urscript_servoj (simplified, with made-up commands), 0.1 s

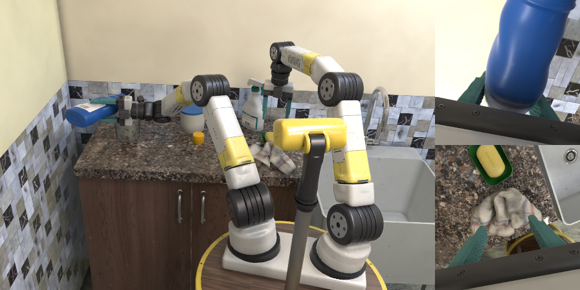R joints -36 33 -1 67 -7 85 36, 573 142 194, 0 0 -100, 0 -100 0, 75. L joints 29 38 -23 87 -105 64 -136, 416 827 197, -29 96 2, -4 1 -100, 61. Camera -1008 35 947, 85 18 -49, 23 -97 4
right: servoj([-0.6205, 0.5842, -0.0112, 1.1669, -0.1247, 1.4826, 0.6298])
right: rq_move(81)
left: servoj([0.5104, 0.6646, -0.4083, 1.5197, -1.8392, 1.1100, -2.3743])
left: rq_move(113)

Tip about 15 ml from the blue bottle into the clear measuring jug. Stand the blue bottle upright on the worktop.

right: servoj([-0.6207, 0.5832, -0.0112, 1.1680, -0.1246, 1.4825, 0.6300])
left: servoj([0.5149, 0.6614, -0.4022, 1.5186, -1.8475, 1.1159, -2.3863])
left: rq_move(131)
